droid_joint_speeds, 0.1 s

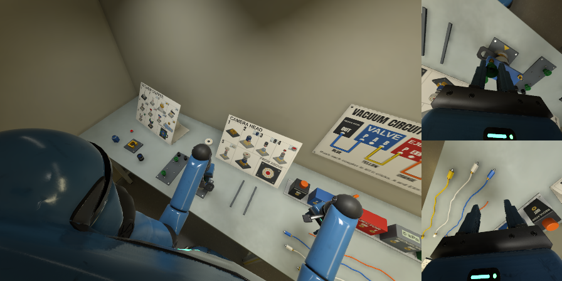R joints 10 3 110 0 -113 35, 436 -278 162, 0 0 -100, 71 70 0, 54. L joints 2 -1 116 0 -114 13, 417 224 170, 1 0 -100, -25 97 0, 26. Torso joints 845. Base. Camera 100 33 916, 57 28 -77, 44 -90 0

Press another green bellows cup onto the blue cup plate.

[0.00, 0.01, -0.01, 0.00, 0.00, 0.00, 0.43, 0.02, 0.04, -0.07, 0.03, -0.03, 0.00, 1.00, 0.000, 0.000, 0.000, 0.00]
